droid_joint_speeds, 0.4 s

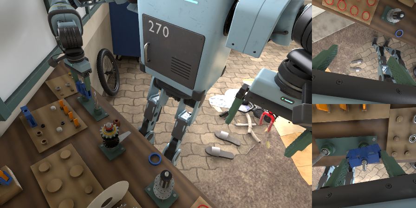R joints 66 64 -81 129 67 -83 63, 308 -276 920, 0 0 -100, 3 -100 0, 71. L joints -10 107 27 126 109 -88 42, 307 380 1149, 0 0 -100, 0 -100 0, 110. Torso joints 519. Base. Camera 626 336 1427, -60 -40 -69, -62 78 8

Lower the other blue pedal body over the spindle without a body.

[0.08, 0.00, 0.07, -0.02, 0.08, -0.06, 0.00, 0.35, 0.00, 0.00, 0.00, 0.00, 0.00, 0.00, 0.00, 0.00, 0.000, 0.000, 0.000, 0.000]
